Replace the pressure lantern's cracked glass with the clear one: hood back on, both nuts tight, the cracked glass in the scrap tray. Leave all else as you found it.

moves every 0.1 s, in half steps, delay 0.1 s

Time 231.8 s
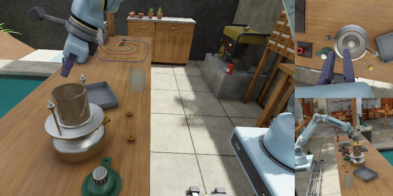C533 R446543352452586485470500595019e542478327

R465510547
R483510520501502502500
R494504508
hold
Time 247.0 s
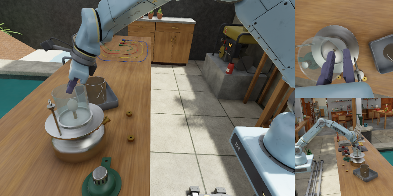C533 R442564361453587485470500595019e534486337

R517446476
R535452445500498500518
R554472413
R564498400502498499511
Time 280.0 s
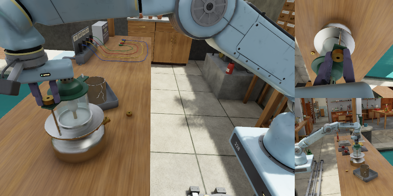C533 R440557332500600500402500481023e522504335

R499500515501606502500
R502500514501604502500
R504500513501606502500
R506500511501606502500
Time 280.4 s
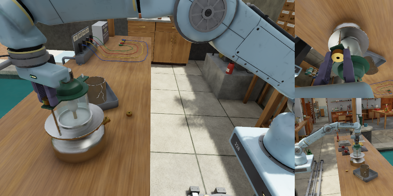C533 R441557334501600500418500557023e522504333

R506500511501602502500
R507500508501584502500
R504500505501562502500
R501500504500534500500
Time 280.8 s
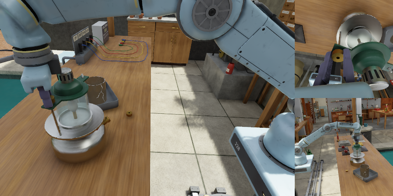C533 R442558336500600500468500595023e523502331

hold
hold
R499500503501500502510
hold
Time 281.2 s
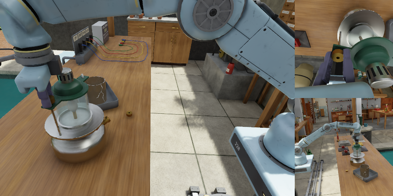C533 R442558336500600500472500596023e523502331

hold
R500500500
R500500500500494500500
R497498503500472500500
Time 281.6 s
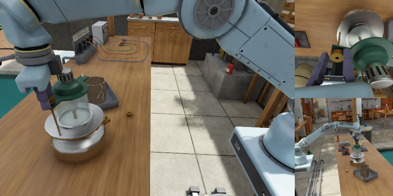C533 R442557336500600500471500596033e523502331

R493500504499446498500
R489500499499422498500
R489502493500406500500
R492500488502398499500
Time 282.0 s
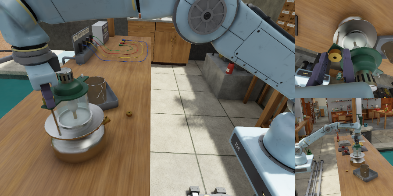C533 R440557336500600500425500567033e521505333

R494500487502398499500
R496500487500398500500
R500500485500396500500
R501500485500394500500e501498510
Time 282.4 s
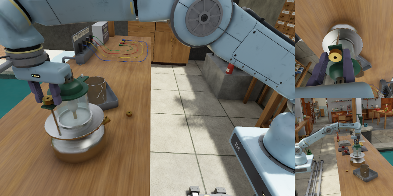C533 R439557333500600500400500496033e521506334

R503502484502392499500e502494512
R507500489502392499500
R511498488500392500500
R513500489500388500500
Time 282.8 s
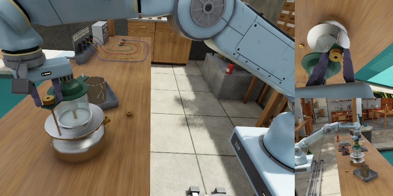C533 R441557330500600500435500424033e522504336

R513500494500388500500
R515498495500388500500
R515500501502388499500
R516500503502390499500
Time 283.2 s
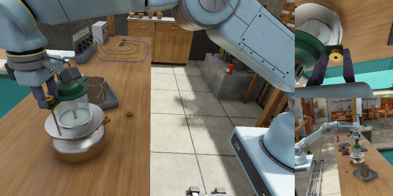C533 R444557329500600500513500401033e524500340

R514500504500390500500
R513500508500392500500
R510500512500394500500e507496529
R508500512500398500500e505500528
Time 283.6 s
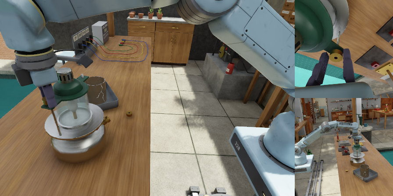C533 R446557331500600500581500441033e526498345

R504500513500398500500e504502524
R502500514500398500500e500502521
R498500513500400500500e498508520
R495500512500404500500
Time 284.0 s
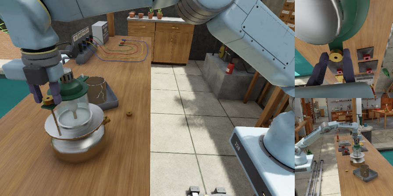C533 R447557333500600500599500514033e526499349

R495500510500414500500
R494500506500430500500
R495500504500456500500
R496502501500482500500
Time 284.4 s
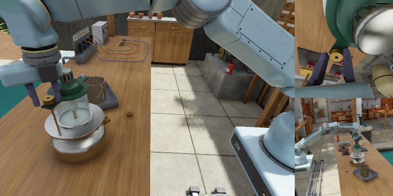C533 R446557335500600500579500561033e525501351

hold
hold
R500500500500500500484
hold
hold
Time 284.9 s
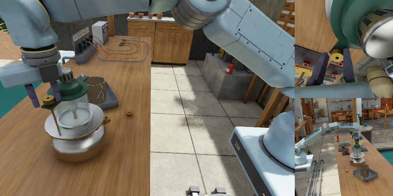C533 R446557335500600500578500562032e525501351

hold
hold
hold
R502500499500502500490
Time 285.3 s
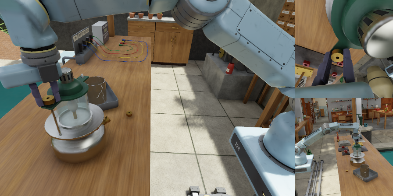C533 R445557335500600500578500562025e525501351

R501500497500518500500
R503500495500542500500
R502500493500568500500
R501500491500586500500
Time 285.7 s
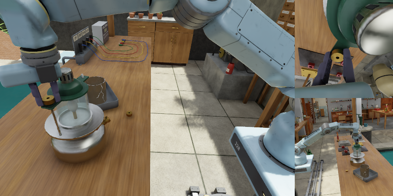C533 R446557334500600500590500544024e525500349

R501500489500594500500
R499500490500600500500
R497500490500600500500e498500488
R495500491500604500500
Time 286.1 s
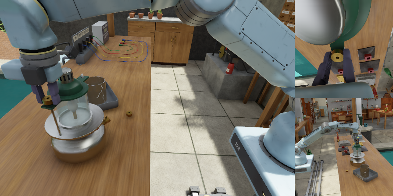C533 R446557332500600500597500474024e526499346

R493500492500604500500
R492500494500606500500
R490500495500606500500
R489500497500606500500
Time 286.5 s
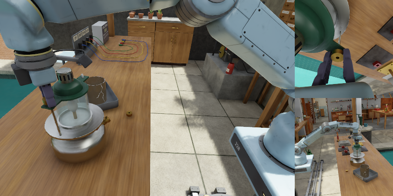C533 R445557330500600500551500414024e525500342

R487500500500608500500
R489500504500610500500
R487500506501610502500
R490500507501610502500
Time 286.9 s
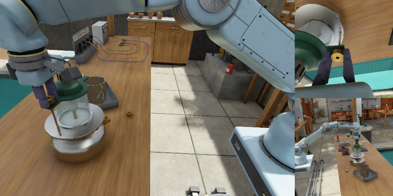C533 R443557330500600500472500404024e523502337

R491500511500610500500e492514496
R494500513498608501500
R496500514498608501500
R496500514500608500500
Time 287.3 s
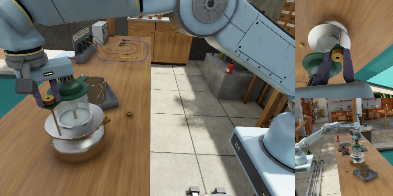C533 R441557331500600500411500455024e522504336

R499500515500606500500
R500500515501604502500
R502500514501606502500
R504500513500606500500
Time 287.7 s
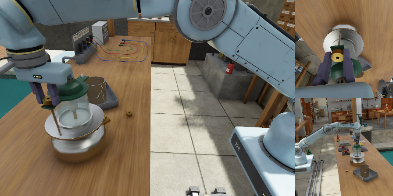C533 R440558334500600500405500532024e522504334

R506500511500606500500
R507500508501606502500
R508500506501594502500
R506500504501576502500
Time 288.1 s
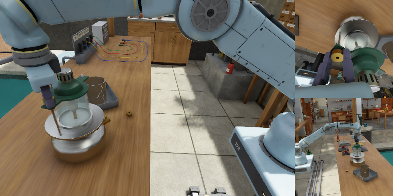C533 R442558336500600500455500590024e523502331

R503500503500552500500
R501500502500524500500
hold
hold
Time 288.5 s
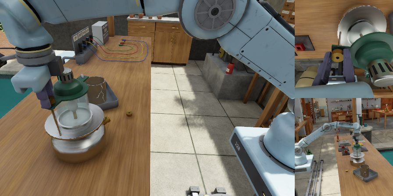C533 R443558336500600500486500599024e523501330

R498500501500498500510
R498500501500498500508
hold
hold
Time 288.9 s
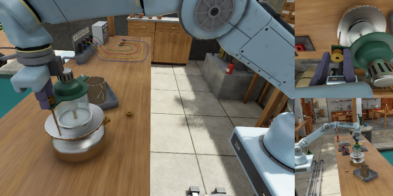C533 R442558336500600500486500599033e523501330

R500500500500496500500
R497500503500474500500
R493500504500450500500
R490500501500424500500
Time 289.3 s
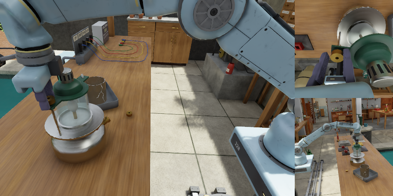C533 R442558336500600500472500596033e523502331

R489500497500406500500e492516520
R491500492500400500500e493514517
R493500490500400500500e494512508
R493500485502398499500e497512503
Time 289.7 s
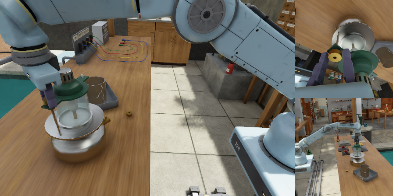C533 R440558336500600500418500557033e521505334

R495500485502394499500
R500500485500392500500
R502500487500392500500
R506500487502394499500
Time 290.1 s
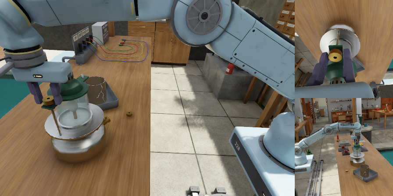C533 R439557332500600500402500480033e521506335

R508500487502392499500
R511500488500388500500
R512500492500388500500
R515500493500388500500
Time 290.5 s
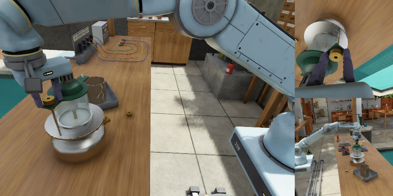C533 R441558330500600500448500414033e523503337

R516500497502388499500
R515500501502390499500e510486526
R514498504500390500500
R513498506500394500500
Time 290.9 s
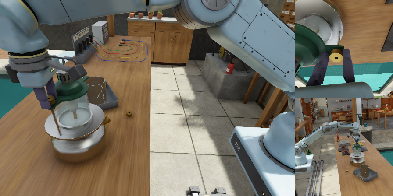C533 R444557329500600500529500404033e525499342

R513500506500392500500
R509502510500394500500
R507500515500396500500
R504500513500398500500
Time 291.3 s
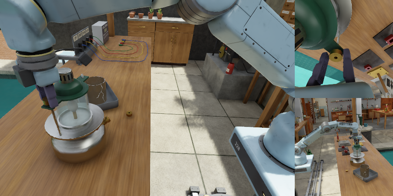C533 R447557331500600500589500454033e526498346

R502500512500400500500
R498500513500400500500
R495500510500414500500
R494500508500430500500
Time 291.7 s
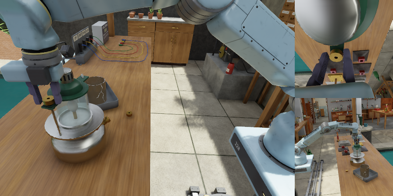C533 R447557334500600500596500527033e526499350

R495500504500456500500
hold
hold
R499500498500500500484
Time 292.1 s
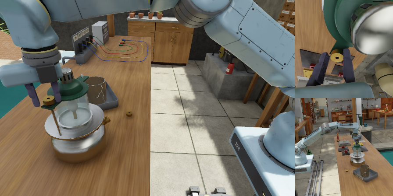C533 R446557335500600500586500551033e526500350

hold
hold
hold
hold
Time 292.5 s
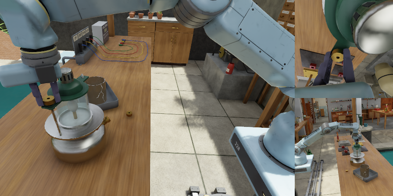C533 R446557334500600500586500552023e525500350

hold
R503500501500502500490
R502500499500518500500e499502504
R503500495500542500500
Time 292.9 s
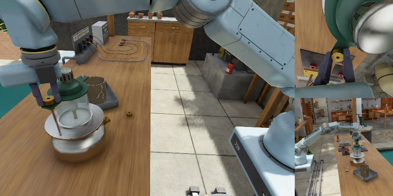C533 R446557334500600500588500547023e525500350

R502500493500568500500
R501500491500588500500
R499500492500598500500
R497500490500600500500
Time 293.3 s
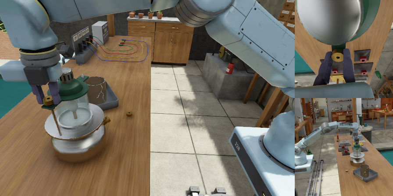C533 R446557333500600500600500498023e526499348

R495500491500602500500
R493500492500602500500
R492500494500602500500e494506487
R490502495500604500500
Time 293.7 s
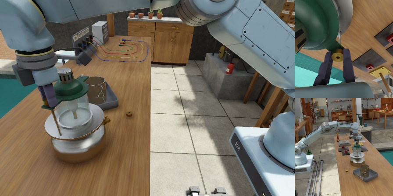C533 R445557331500600500563500423023e525499343

R489502497500606500500
R487502500498608501500
R488502502499606503500
R487502504501606502500
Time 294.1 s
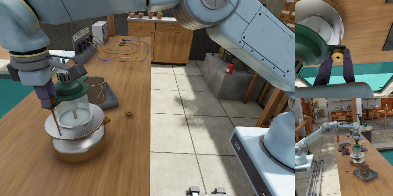C533 R443557330500600500488500401023e524501339

R488502508500606500500
R488502510500606500500
R491502511500606500500
R492502513500606500500
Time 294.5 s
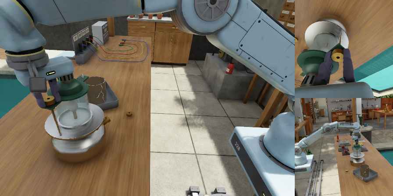C533 R441558331500600500427500432023e523503336

R494502514500608500500
R497502516501606502500e498502501
R499502515501606502500
R500502515499608503500
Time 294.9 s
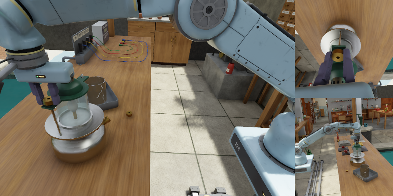C533 R440558333501600500401500516023e522504334

R502502514499598503500
R504502511501580502500
R503502510500564500500
R502502508500554500500
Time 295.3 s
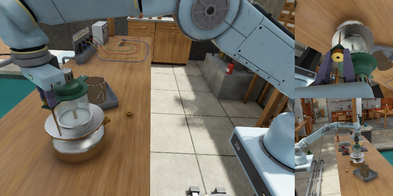C533 R441558335500600500428500570023e522503333

R502502508500544500500
R502502506500536500500
R501502504502526499500
hold
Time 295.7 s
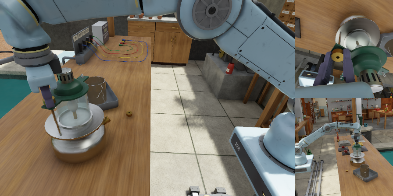C533 R442558335500600500447500585023e523502332

hold
R499502503501504502511
hold
hold
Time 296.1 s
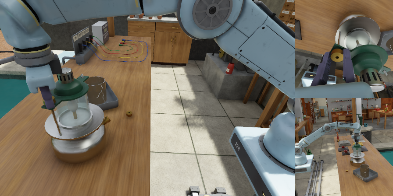C533 R442558336500600500449500586035e523502332

R499498498500502500500
R500496500
R499480503
R500462506500496500500
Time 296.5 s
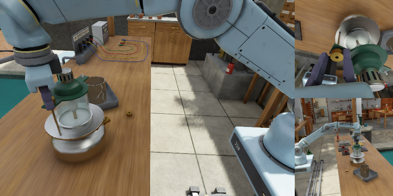C533 R441556336500600500450500587035e523502332

R517456507500482506500
R535460505502468512500
R547464504503464516500
R544482507504466520500
